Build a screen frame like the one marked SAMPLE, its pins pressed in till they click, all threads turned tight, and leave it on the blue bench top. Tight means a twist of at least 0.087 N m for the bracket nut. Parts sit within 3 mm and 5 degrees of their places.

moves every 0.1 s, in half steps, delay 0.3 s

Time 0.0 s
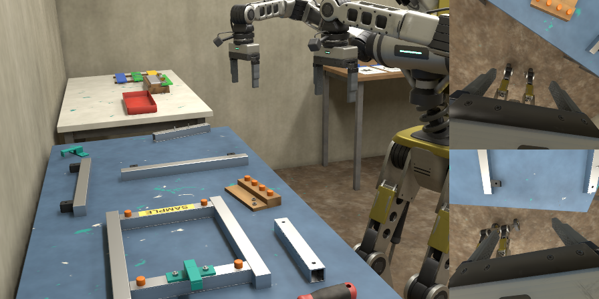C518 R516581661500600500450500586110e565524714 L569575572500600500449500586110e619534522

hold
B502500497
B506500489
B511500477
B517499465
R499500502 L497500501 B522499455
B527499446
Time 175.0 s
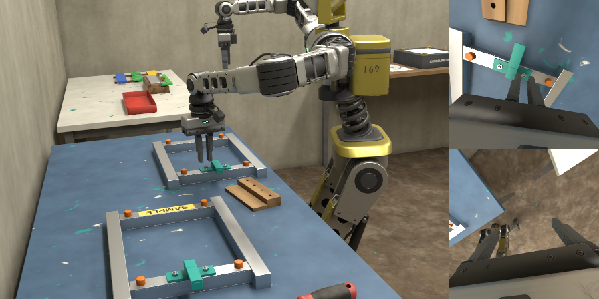C518 R502581761500600500509500600110e573525774 L484621592500600500410500456015e530554538

L500502500500386500500
L500510500500386500500
L500518500500386500500e496504501
L500520500500386500500e497502501
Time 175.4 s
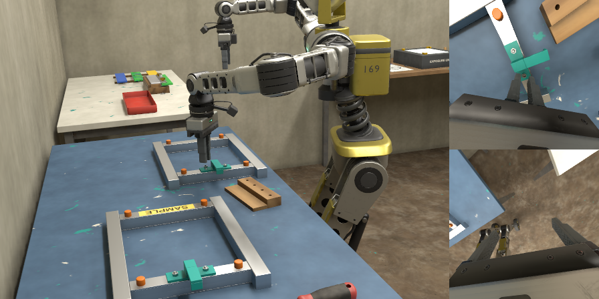C518 R502581761500600500509500600110e573525774 L484621592500600500483500401015e530554538

L500518500500394500500e499506502
L500512500500432500500e497502501
L500504500500474500485e499502502
hold
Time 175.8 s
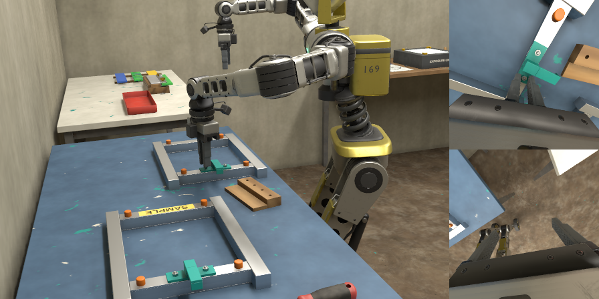C518 R502581761500600500509500600110e573525774 L484624592500600500560500420015e529555538

hold
hold
L500500500500508500500
L500500500500546500500
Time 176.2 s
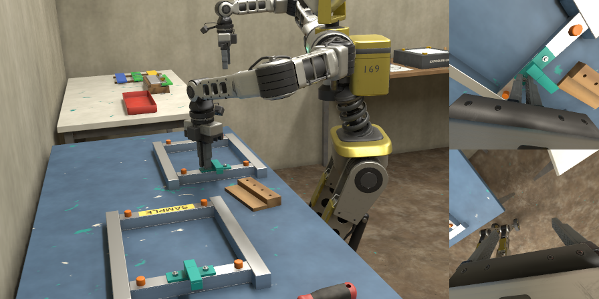C518 R502581761500600500509500600110e573525774 L484625592500600500569500428009e529555538

L500500500500588500500
L500500500500610500500
L500500500499614502500e497494501
L500500500499614502500
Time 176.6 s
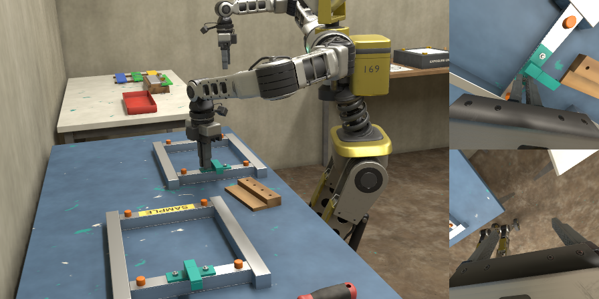C518 R502581761500600500509500600110e573525774 L484625592500600500551500414009e529555538

L500500500500614500500
L500500500500614500500
L500500500500614500500
L500500500500614500500e498494499
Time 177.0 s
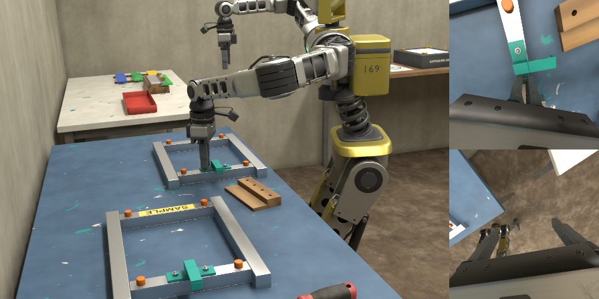C518 R502581761500600500509500600110e573525774 L484625592500600500461500408009e529555538

L500500500500614500500
L500500500500614500500
L500500500500614500500
L500500500500614500500e498496499
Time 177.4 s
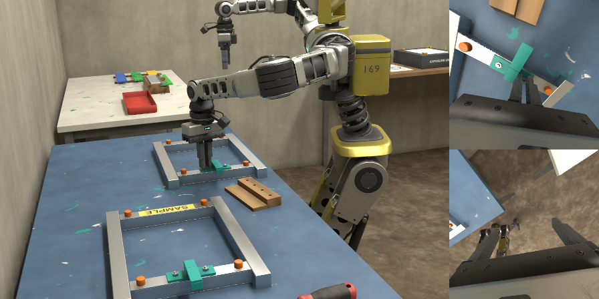C518 R502581761500600500509500600110e573525774 L484625592500600500406500467009e529554538

L500500500500614500500
L500500500500614500500
L500500500500614500500
L498500499500614500500e498496499
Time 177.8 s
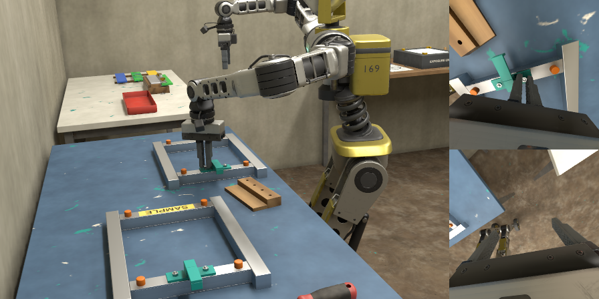C518 R502581761500600500509500600110e573525774 L484625592500600500412500548009e529554538

L498500499500614500500
L500500500500614500500
L500500500500608500500
L500500500500568500500
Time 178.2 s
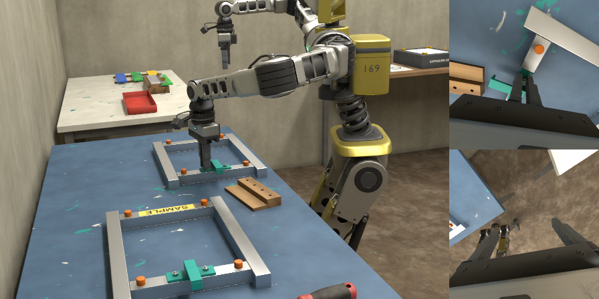C518 R502581761500600500509500600110e573524774 L484625592500600500477500597009e529554538

L500500500500526500500
hold
hold
L500500500500498500510
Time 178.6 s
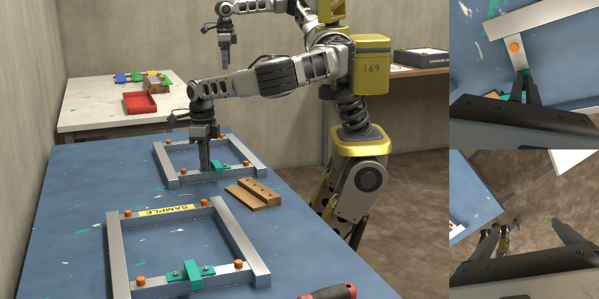C518 R502581761500600500509500600110e573524774 L484625592500600500528500596009e529554538

L500500500500500500506
L500500500500492500500
Re501500498 L500492500500454500500e500492500
L500482500500412500500e503490497
